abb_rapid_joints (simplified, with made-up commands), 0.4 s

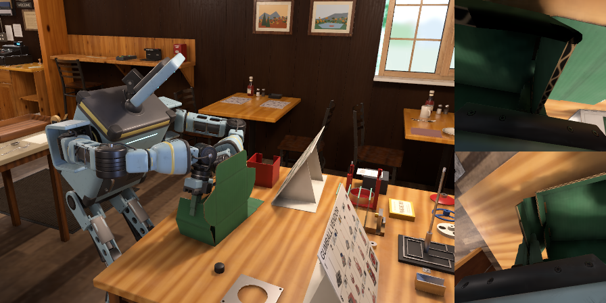R joints 130 18 -97 85 89 -101 63, 554 -123 122, 1 -30 -95, -5 95 -30, 2. L joints 115 34 -97 106 55 -74 79, 573 133 18, 43 0 -90, 0 100 0, 3. Torso joints 330. Base. Camera 1292 -989 759, -54 77 -34, 82 57 1
T_ROB_R: MoveAbsJ [129.6,18.2,-97.4,85.0,89.5,-101.5,62.6], v10, fine, tool0;
T_ROB_R: g_MoveTo 2.1;
T_ROB_L: MoveAbsJ [114.7,33.9,-97.3,105.6,55.3,-74.4,78.5], v10, fine, tool0;
T_ROB_L: g_MoveTo 2.5;
Set_torso [329.8];
Set_base [0.0,0.0,0.0];

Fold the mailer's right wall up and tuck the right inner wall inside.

T_ROB_R: MoveAbsJ [129.0,16.4,-94.7,83.5,92.0,-98.0,63.2], v100, fine, tool0;
T_ROB_R: g_MoveTo 43.5;
T_ROB_L: MoveAbsJ [114.1,33.8,-97.9,105.5,54.2,-74.2,79.1], v20, fine, tool0;
T_ROB_L: g_MoveTo 3.4;
Set_torso [328.3];
